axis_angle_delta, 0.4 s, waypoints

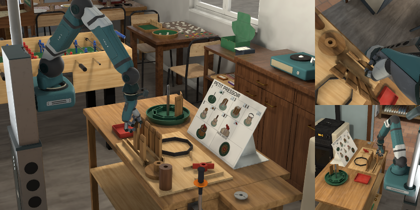R 354 -356 1018, 60 2 -80, -80 -3 -60, 0, tips 14 52 116, 16 76 107, 6 39 64. Base. Camera -366 -2143 1882, 38 85 -37, 91 -41 0

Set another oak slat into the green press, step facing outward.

position: 0.5 0.5 11.3; rotation: 0.85 0.44 0.29 0.1; thumb: 0.1 1.2 -0.7; index: 0.0 -0.3 0.0; middle: 0.0 -0.1 0.1
base: 0.0 0.0 0.0
